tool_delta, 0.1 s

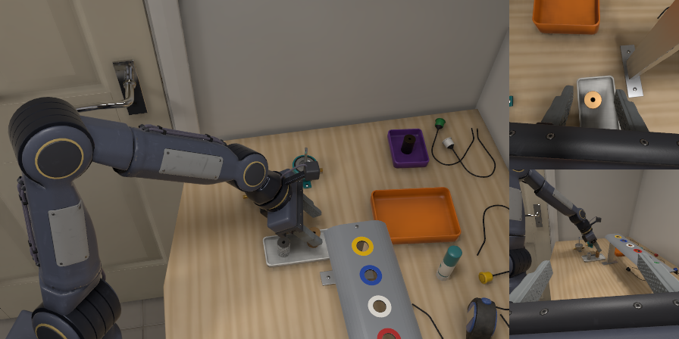R -91 686 8, 24 9 97, 96 -17 -22, 110. L 84 930 547, 58 82 -3, -4 0 -100, 52. Base. Camera 999, -3 81 59, 100 3 0

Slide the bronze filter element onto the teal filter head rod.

R500500500500500500500 L489499515500500500492 B500500500
